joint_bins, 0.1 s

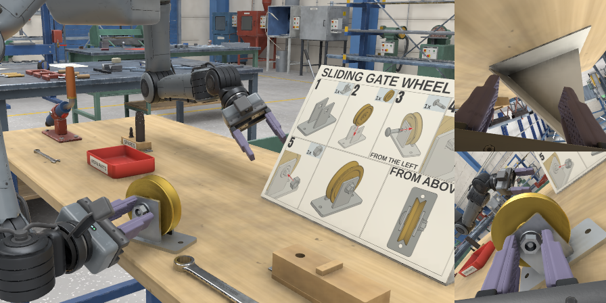R joints -28 56 -24 56 60 103 -58, 210 -479 57, 38 92 0, 78 -32 -54, 28. L joints -5 9 -48 114 0 -50 -30, 387 -111 87, 56 -58 -59, 83 34 45, 70. Torso joints 513. Base. Camera 458 -1193 355, -14 96 -25, 99 15 1

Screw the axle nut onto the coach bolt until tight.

130 125 130 126 133 131 117 0 128 128 128 128 128 128 128 190 128 128 128 128
